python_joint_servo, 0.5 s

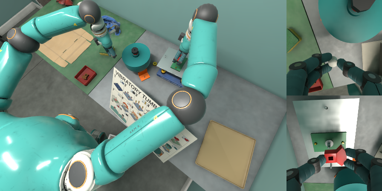R joints 123 71 -102 55 -57 85 18, 626 -378 177, 4 19 -98, -98 20 0, 32, tips 0 -23 144, 12 27 146, -12 25 146. L joints 121 28 -69 67 -85 99 -61, 544 -45 187, 1 0 -100, -60 -80 -1, 8, tips 0 13 145, 12 -12 146, -12 -12 146. Torso joints 407. Base. Camera 216 -392 728, 28 20 -94, 33 -94 -10
right.servo_j([2.142, 1.235, -1.785, 0.960, -0.988, 1.477, 0.322])
right.gripper.move(0.032)
right.move_thumb(0.000, -0.023, 0.144)
right.move_index(0.012, 0.027, 0.146)
right.move_middle(-0.012, 0.025, 0.146)
left.servo_j([2.115, 0.481, -1.212, 1.163, -1.475, 1.729, -1.058])
left.gripper.move(0.008)
left.move_thumb(0.000, 0.013, 0.145)
left.move_index(0.012, -0.012, 0.146)
left.move_middle(-0.012, -0.012, 0.146)
torso.move(0.407)
base.move(0.000, 0.000, 0.000)

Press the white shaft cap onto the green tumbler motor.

right.servo_j([2.085, 1.213, -1.780, 0.938, -0.986, 1.432, 0.309])
right.gripper.move(0.017)
right.move_thumb(0.000, 0.016, 0.122)
right.move_index(0.012, -0.006, 0.133)
right.move_middle(-0.012, -0.014, 0.126)
left.servo_j([2.115, 0.480, -1.212, 1.161, -1.475, 1.729, -1.058])
left.gripper.move(0.000)
left.move_thumb(0.000, 0.005, 0.142)
left.move_index(0.012, -0.006, 0.144)
left.move_middle(-0.012, -0.006, 0.144)
